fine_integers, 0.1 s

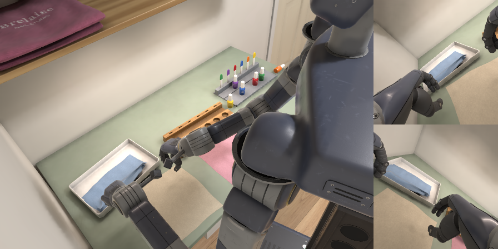R 444 50 93, 9 3 -100, 96 -25 8, 30, tips 15 25 124, 23 69 125, 6 70 125, -10 40 66, -21 39 59. L 493 244 92, 6 -6 -100, -96 25 -8, 23, tips 16 -30 123, 23 -67 124, 6 -68 124, -10 -40 66, -21 -39 59. Base. Camera 25 518 895, 41 -58 -70, -86 -51 -8
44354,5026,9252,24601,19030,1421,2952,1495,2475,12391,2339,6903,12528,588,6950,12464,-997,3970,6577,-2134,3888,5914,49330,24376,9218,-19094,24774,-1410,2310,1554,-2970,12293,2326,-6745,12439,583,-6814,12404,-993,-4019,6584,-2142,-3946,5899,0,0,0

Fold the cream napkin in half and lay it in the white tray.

42141,4746,8258,24701,18922,1191,3047,1478,2415,12395,2337,6932,12518,586,6965,12574,-1002,3982,6570,-2113,3883,5895,47449,24165,8282,-18919,24956,-1218,2409,1512,-2652,12372,2322,-6844,12481,584,-6879,12452,-995,-4064,6473,-2095,-3894,5934,-2,-23,0
